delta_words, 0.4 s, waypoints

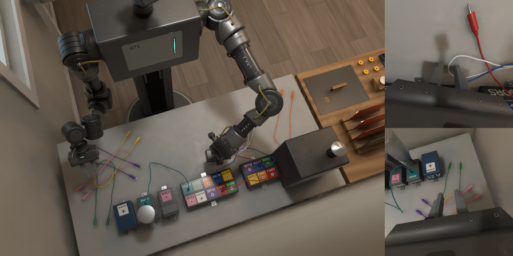R -388 1326 259, 21 76 -61, -95 0 -31, 26. L 146 1472 357, 0 100 0, 99 0 14, 26. Base. Camera 1489, 2 94 33, 100 -2 0

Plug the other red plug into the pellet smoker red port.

R right 0 L down 3 tipaway 0 close 26 B500500500
